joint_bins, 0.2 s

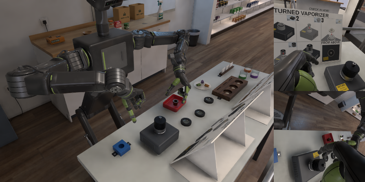R joints 113 54 -106 107 -48 67 90, 417 -156 226, 31 11 -94, -61 79 -11, 83, tips 15 -2 125, 24 96 126, 6 96 125, -10 40 66, -22 39 59. L joints 77 69 -88 131 50 -34 94, 427 108 172, 0 -71 -71, -100 1 -1, 57, tips 15 2 124, 15 -96 125, 6 -43 75, -10 -40 66, -21 -39 60. Torso joints 450. Base. Camera 871 -567 734, -61 57 -55, 70 72 -3

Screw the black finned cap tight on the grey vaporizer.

128 131 129 130 128 127 126 221 128 128 128 128 128 128 128 128 128 128 128 128 128 128 128 128 128 128 128 128 128 128 150 128 128 128 128 128 128 128 128 128 128 128 128 128 128 128 128 128 128 128
